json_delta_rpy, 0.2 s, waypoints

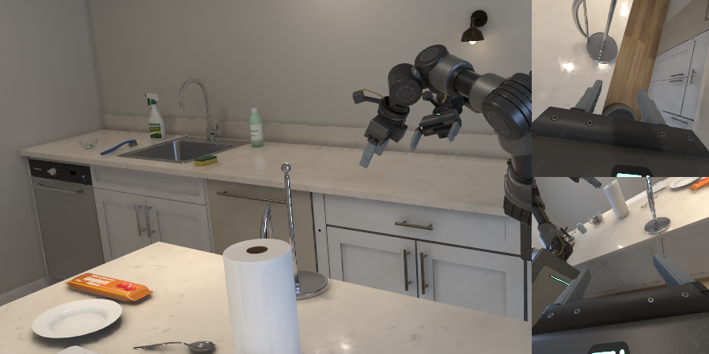R 471 -25 1212, -18 91 -37, 97 9 -23, 110. L 386 430 1277, 53 -12 -84, 7 -98 18, 62. Camera -540 1865 1670, 64 -73 -24, -76 -64 -9

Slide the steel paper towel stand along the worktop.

{"right": {"position": {"x": 0.1, "y": 0.5, "z": -0.1}, "rotation": {"roll": 0.0, "pitch": 0.0, "yaw": 0.1}}, "left": {"position": {"x": 54.3, "y": 14.9, "z": 17.9}, "rotation": {"roll": 2.5, "pitch": -0.3, "yaw": 0.0}}}
